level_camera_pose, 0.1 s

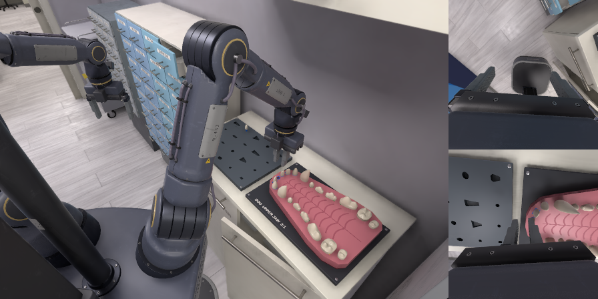R 159 594 607, 0 100 0, 72 0 -70, 19. L -406 499 761, 0 100 0, 99 0 -11, 110. Base. Camera 1454, -3 66 75, 100 4 0
R540648402500600500572500430019 L399625440500600500599500489110 B500500500

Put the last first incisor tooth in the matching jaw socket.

R537646409500600500582500443025
